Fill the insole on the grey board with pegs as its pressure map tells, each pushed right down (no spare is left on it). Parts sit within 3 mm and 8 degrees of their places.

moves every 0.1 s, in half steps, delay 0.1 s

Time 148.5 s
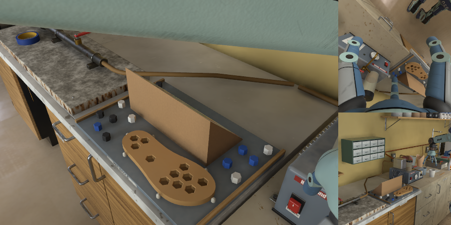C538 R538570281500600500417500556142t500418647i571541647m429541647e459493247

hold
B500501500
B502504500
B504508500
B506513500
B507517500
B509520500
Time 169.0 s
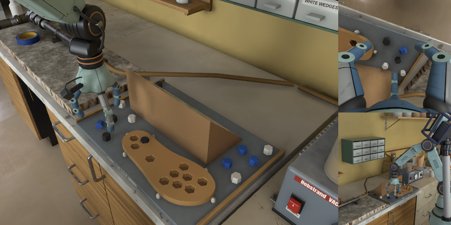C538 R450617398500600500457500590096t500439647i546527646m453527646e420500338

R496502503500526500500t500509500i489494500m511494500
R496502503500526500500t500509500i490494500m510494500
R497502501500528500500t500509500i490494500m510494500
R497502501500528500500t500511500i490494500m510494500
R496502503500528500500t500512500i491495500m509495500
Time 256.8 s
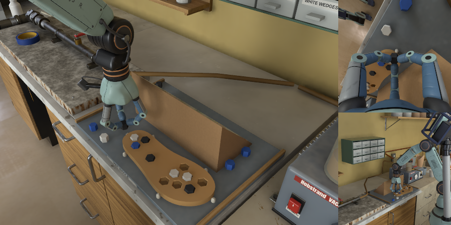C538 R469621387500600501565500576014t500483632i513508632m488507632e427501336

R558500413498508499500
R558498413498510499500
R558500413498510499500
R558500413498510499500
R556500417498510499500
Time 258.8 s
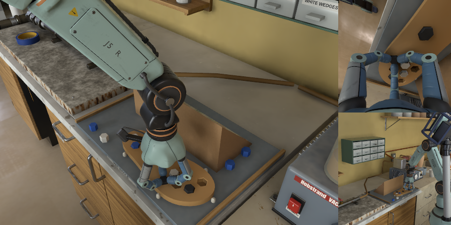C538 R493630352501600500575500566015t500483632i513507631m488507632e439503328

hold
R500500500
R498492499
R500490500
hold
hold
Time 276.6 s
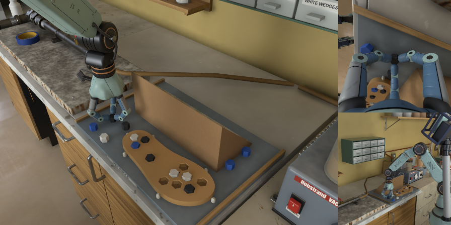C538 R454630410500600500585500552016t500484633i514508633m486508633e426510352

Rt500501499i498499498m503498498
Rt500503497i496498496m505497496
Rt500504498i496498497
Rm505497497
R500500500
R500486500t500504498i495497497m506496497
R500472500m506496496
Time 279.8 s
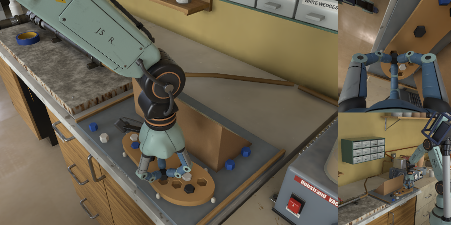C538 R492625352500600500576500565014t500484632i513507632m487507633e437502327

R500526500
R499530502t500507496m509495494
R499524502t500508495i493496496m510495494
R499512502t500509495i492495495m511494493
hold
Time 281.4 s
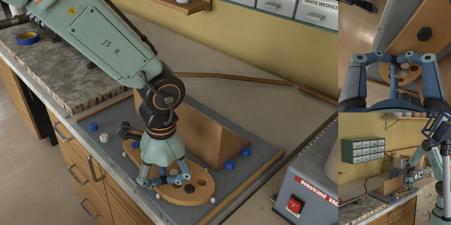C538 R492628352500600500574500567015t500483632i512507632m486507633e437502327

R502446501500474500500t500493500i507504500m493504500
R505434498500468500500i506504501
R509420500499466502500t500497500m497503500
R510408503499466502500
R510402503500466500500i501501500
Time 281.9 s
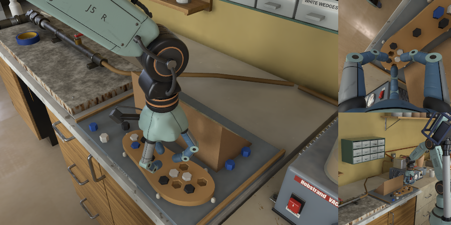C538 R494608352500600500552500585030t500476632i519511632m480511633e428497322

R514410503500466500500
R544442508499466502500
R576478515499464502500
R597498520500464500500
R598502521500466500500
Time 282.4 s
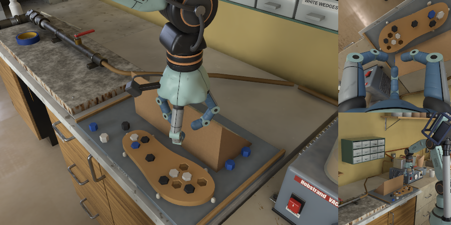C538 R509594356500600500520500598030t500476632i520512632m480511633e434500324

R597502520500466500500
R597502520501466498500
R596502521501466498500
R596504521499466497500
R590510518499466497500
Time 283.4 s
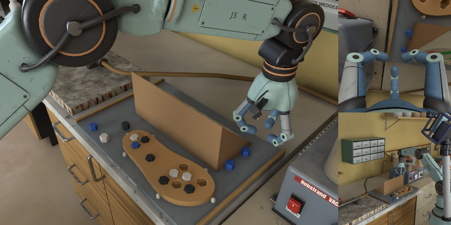C538 R547611364500600500456500590030t500476632i520512632m480512633e469530333

R508578502500466500500
R505556503500468500500
R495534509501480498500
R486518517
R482506520
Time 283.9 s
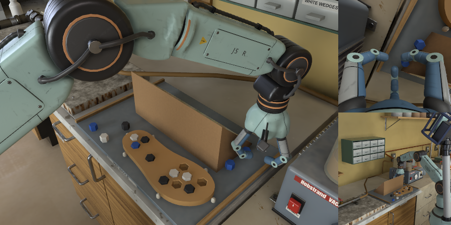C538 R547625366500600500437500577030t500476632i520512632m480512633e471534335

R483500518
R483500518
R486498517
R486500517
R485500519
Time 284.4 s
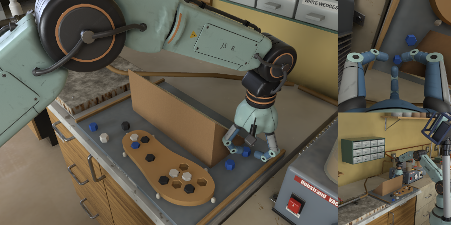C538 R543625371500600500437500578030t500476632i520511632m480512633e468532338

R485500519
R486500517
R484500516i501501501
R483500518
R485500519
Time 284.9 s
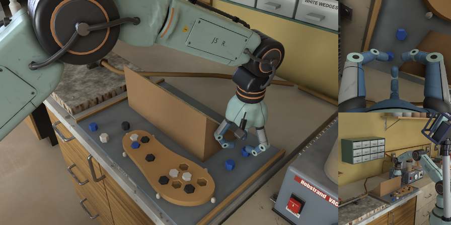C538 R538625376500600500437500578031t500476632i521512633m480512633e466531340

R487500516i500501500
R496500503
R506500494
R507500492
Ri500499500
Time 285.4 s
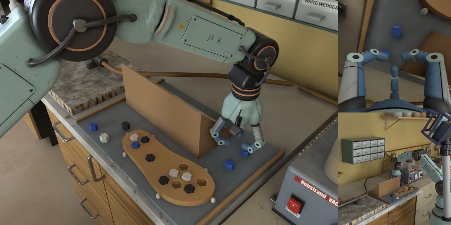C538 R538625377500600500437500578031t500476632i521512633m480512633e466531340

hold
hold
R510496499500498500500
R519492495500494500500
R524500493500492500500
R526508494500490500500
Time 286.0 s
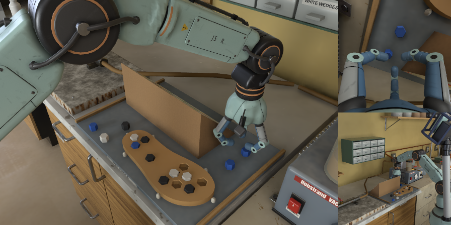C538 R540624376500600500435500576031t500476632i521512633m480512633e468533340

R518508496
hold
hold
hold
R500518500500498500500t500505500i495498500m504497500
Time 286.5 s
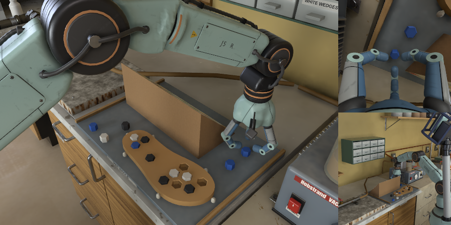C538 R543625375500600500432500573031t500476632i521511633m480512633e469535340

R500532500
R500526500500498500500t500504500i495497500m505498500
Rt500503500i495497500m505498500
R498502499t500503500i495497500m505498500
Rt500504500i495497500m504497500
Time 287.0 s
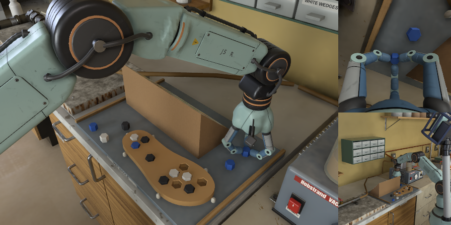C538 R543630375500600500431500572018t500482633i514508633m486508633e470537340

R500500500t500499500i499499499m501499499
Rt500502498i495497496m505497496
hold
Rt500504498
R500500500i495497497m505497497
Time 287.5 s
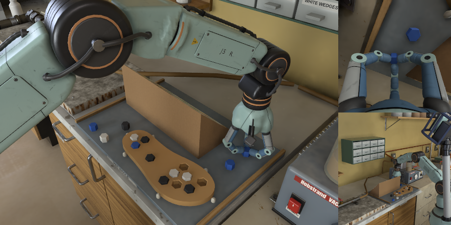C538 R543630375500600500431500572014t500483632i512507632m487507632e470537340

R500486500t500504498i494497497m506497497
R500470500500502500500t500505497i493496496m507496496
R498460499500508500500
R492462493500514500500t500506497i492496495m508496495
R477474480500522500500
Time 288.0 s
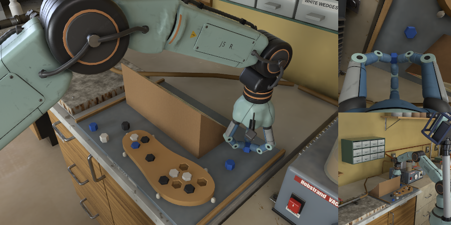C538 R543624375500600500434500575014t500483632i512507633m487507633e468533339

R458486465500530500500
R435494448499534502500m508495495
R421498436499534502500t500506496i491495494m509494494
R415498430500532500500t500507495i491494493
R417498431500532500500t500508495i490494492m510494492
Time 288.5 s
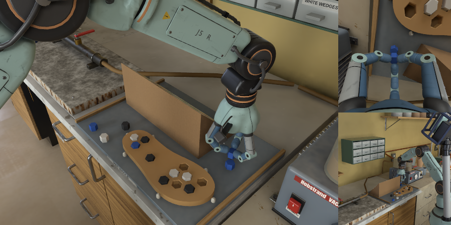C538 R527621362500600500458500591014t500483633i512507633m487507633e455515331

R431500443499534502500i489493492m511493492
R452500462499530502500
R477500480499518502500
hold
R500500500
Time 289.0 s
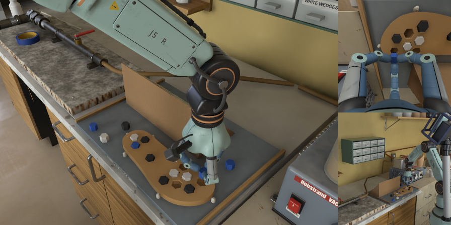C538 R514621350500600500482500598014t500483633i512507633m487507633e447508327

hold
R499504502
R499518502
R499530502
R499532502
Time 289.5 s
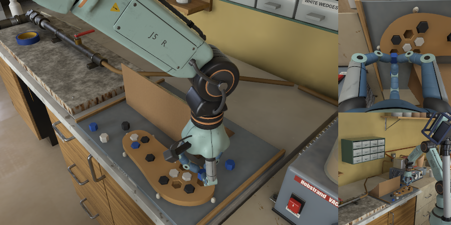C538 R513623351500600500481500598014t500483633i512507633m487507633e449509328

R500530500
R500526500
R498528499
R498522499
R500516500
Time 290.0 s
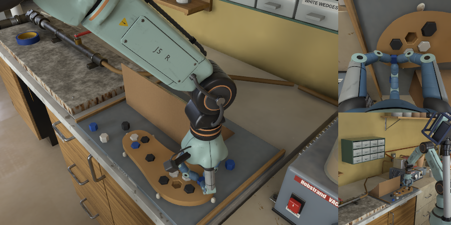C538 R513629351500600500481500598014t500483633i512507632m487507633e451511329

hold
hold
R500502500
R500492500
R500490500
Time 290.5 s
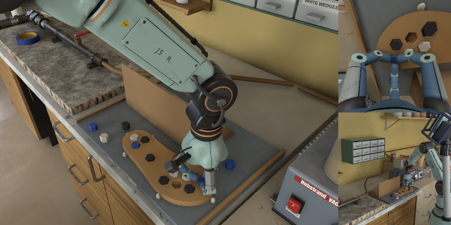C538 R514629351499600500481500598014t500483633i512506633m487507633e451511329

hold
hold
hold
R500502500t500504497i494497496m506497496
R498504499t500500499i499500500m501500500
R499498497t500498500i502501500m498501500
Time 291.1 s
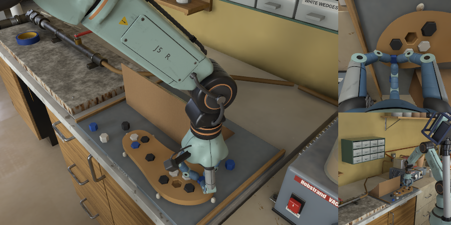C538 R513628351500600500481500598014t500483633i512507633m487507633e450510329

R497490494t500497500i503501500m498501500
R489492487t500499501i504502500m497502500
R484500484m498501500
R490508490t500501500
R497512498
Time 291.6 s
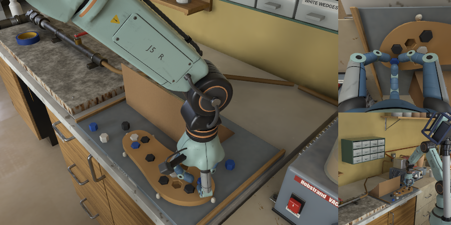C538 R511628348500600500481500598020t500481633i516508633m484509633e449509327

R500516500
R500518500i500501500
R498518499m499501502
Rm498502504
Rm497502505
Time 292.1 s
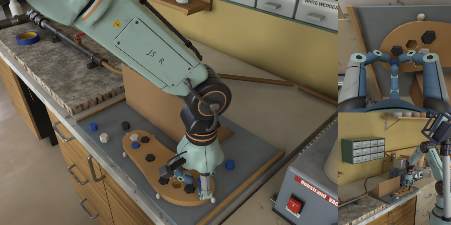C538 R511629348501600501481499598019t500482633i515509632m486508629e449509328

Rm497502506
R497508498t500495500i506503501m491505506
R498488499499494502500i507504501m490506507
R503468504499486502500i505503501m489507507
R517470514499478502500i502501500m494504503
R532484525498470499500m501500498
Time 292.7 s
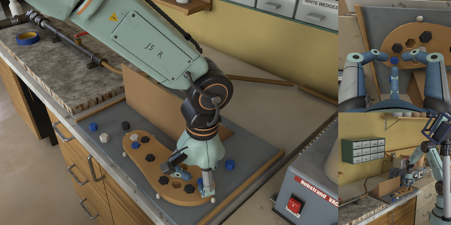C538 R513624349500600500472500596034t500477633i521512633m476514636e448508327

R547496535498468499500i499499499m503498497
R555500545500468500500
R559500547502468501500m502499499
R557502546500468500500
R546508537500470500500
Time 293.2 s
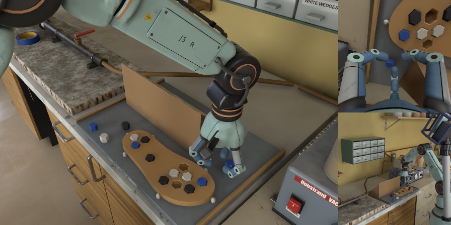C538 R527624361500600500444500583031t500477633i520512632m479512633e458518333

R534512526501472498500
R518508512501482498500
hold
hold
R500516500500496500500t500505500i496498501m505497500
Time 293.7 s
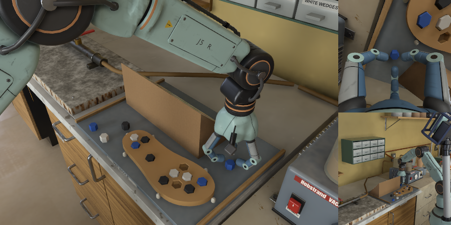C538 R532626364500600500433500574031t500477633i520512632m479512633e461522335

R500532500500494500500
R500526500500496500500i496498500m505497500
R500510500t500504500i495497500m505497500
Ri495497500m505497500
Rt500504500i495497500m505497500
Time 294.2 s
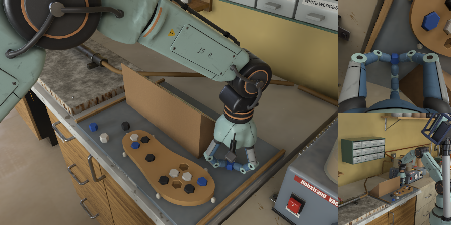C538 R532630364500600500431500572017t500483633i514508633m486508633e463524335

Rt500500499i499499499m501499499
Rt500503497i495497495m505497495
hold
Ri495497497m505497497
R502500501t500504498
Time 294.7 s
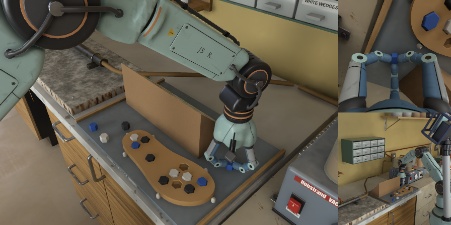C538 R532630364500600500431500572014t500484632i513507632m488507632e463524335

R500486500t500505498i494497497m506496497
R500470500i493496496m507496496
R498460499500506500500
R491462495500514500500t500506496i492495495m509495494
R474474485500524500500
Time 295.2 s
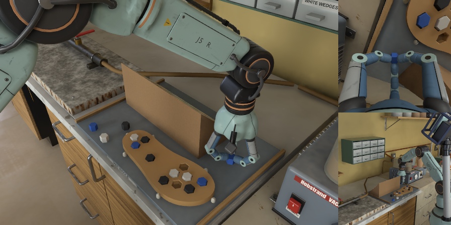C538 R531623364500600500434500576014t500484633i513507633m488507633e460520334

R455488475500532500500t500507496i490495494m510494493
R435494461500534500500t500508495i490494493
R419498452500532500500i489494493m511493492
R410498452500532500500
R409500458499534502500
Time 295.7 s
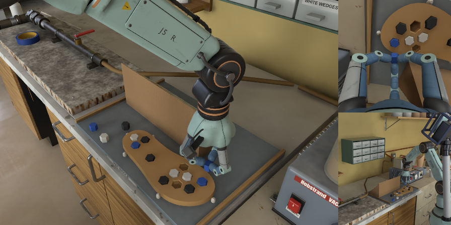C538 R512621353501600500461500592014t500484633i513507633m488507633e446507328

R425500474499534502500
R446500486499530502500
R472500493499518502500
hold
R500500500
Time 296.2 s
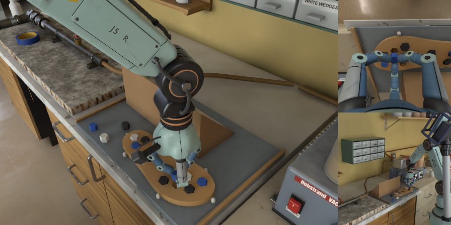C538 R500621349500600500481500598014t500484633i513507633m488507633e438502325

hold
R500502500
R499516502
R499532502
R499534502
R500528500
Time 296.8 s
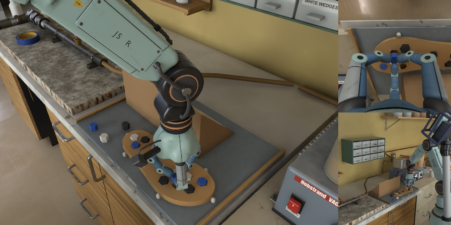C538 R499625349500600500481500598014t500484633i513507633m488507633e441504327

R500526500
R500526500
R500520500
hold
hold
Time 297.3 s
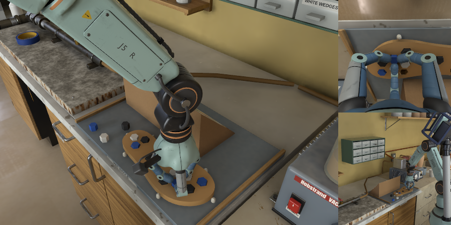C538 R499629349500600500481500598014t500483632i513507632m488507632e442505327

R500504500
R500492500
R500490500
Ri489494491
hold
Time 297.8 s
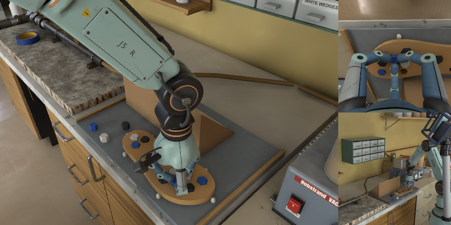C538 R499628349500600500481500598014t500484633i513507633m488507633e442504327

hold
R500502500t500504497i494497496m506497496
R500504500t500500501i500500501m501500500
R497500496t500498500i502501500m498501500
R495492493t500497500i503502500m497502500
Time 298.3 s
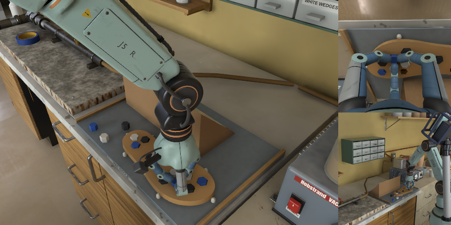C538 R499628349500600500481500598015t500483633i513507633m487507633e442504327

R489494487t500498500
R484500484m498501500
R490508490t500501500
R497512498
R500516500
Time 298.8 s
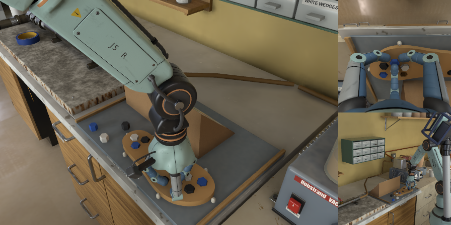C538 R497628347500600500481500598019t500482633i516509633m485508632e440503326

R498520499m499501501
hold
R498516499m499502503
hold
Ri502502503m498502504
R499508497499502502500t500494500i509505504m492506505
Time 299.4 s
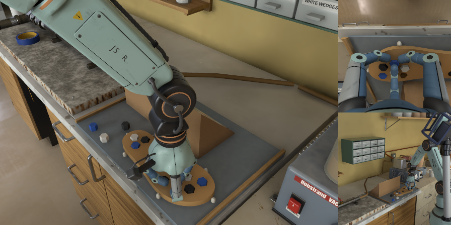C538 R497629347500600500481500598018t500482633i514508630m485508630e441504326

R498476499499504502500t500484502i521512507m480513508
R497438501500506500500t500485503i524513507m476514508
R496416503500510500500t500490502i512507503m487508503
R495416502500514500500i501501499m499500499
R494426503500514500500i496498499m504497498
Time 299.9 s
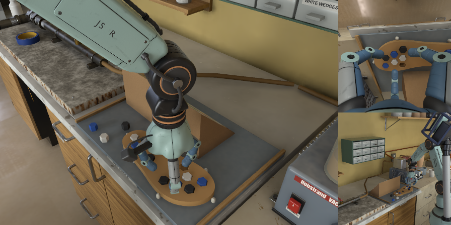C538 R496613347500600501489499599059t500466636i534520637m466520638e431498322

R493432505499514502500
R493446505499514502500
R495464504500514500500
R498482503500508500500
hold
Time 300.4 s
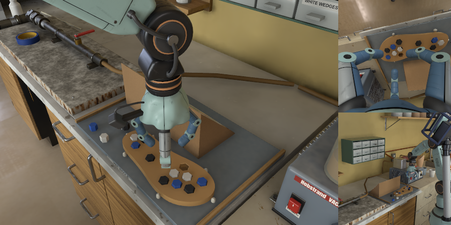C538 R494600348500600500501500600054t500465636i531518636m469518636e424495320

hold
hold
hold
hold
hold
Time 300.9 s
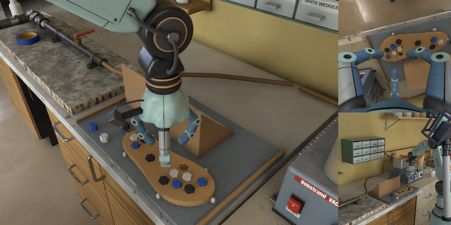C538 R494601348500600500501500600054t500465636i531518636m469518636e424495320

hold
hold
hold
hold
hold
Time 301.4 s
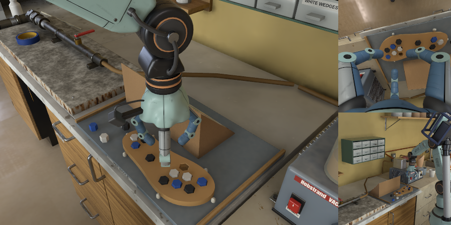C538 R494601348500600500501500600054t500465636i531518636m469518636e424495320

done
